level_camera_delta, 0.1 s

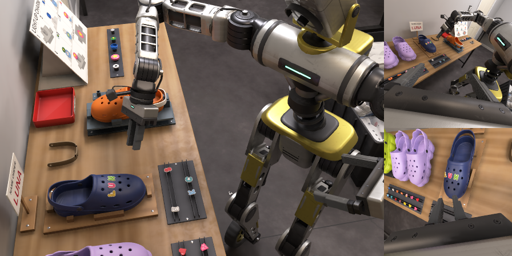R -169 834 775, -21 86 -46, -61 25 75, 22. L 285 666 521, -68 43 60, 64 -5 76, 110. Base. Camera 1830, -1 71 71, 100 1 0

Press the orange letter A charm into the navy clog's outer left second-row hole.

R549490478505512499500 L500500500 B500500500
